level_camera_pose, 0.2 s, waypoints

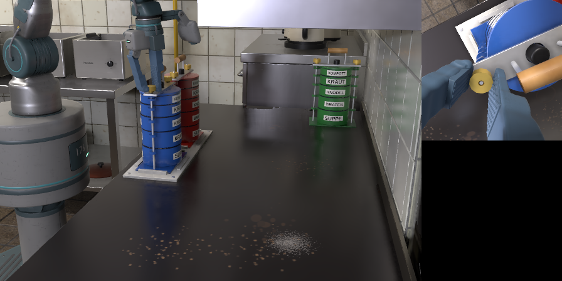R -145 267 1245, 5 100 4, 81 -7 59, 23. Base. Camera 505, 0 32 95, 100 0 0
R464567561505600504581493559023 B500500500

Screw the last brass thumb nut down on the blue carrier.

R464567560507600500599493510014
